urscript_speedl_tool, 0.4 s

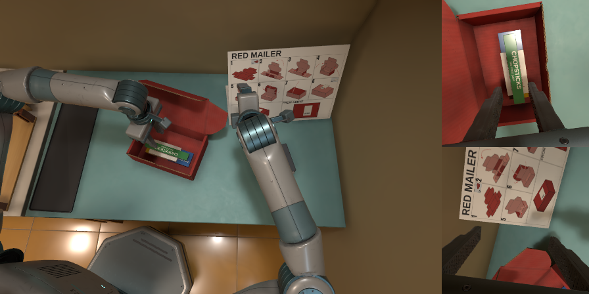R 65 683 382, -3 74 67, 10 67 -74, 115. L -221 803 330, 0 100 0, -33 0 -94, 43. Base. Camera 1759, 0 94 35, 100 0 0

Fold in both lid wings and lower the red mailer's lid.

speedl(in_tool([-0.041, -0.013, 0.070, -0.01, 0.01, 0.02]), a=5) # right
rq_move(27) # right
speedl(in_tool([-0.198, -0.022, -0.165, 0.10, 0.00, 0.04]), a=5) # left
rq_move(107) # left
set_base([0.000, 0.000, 0.000])
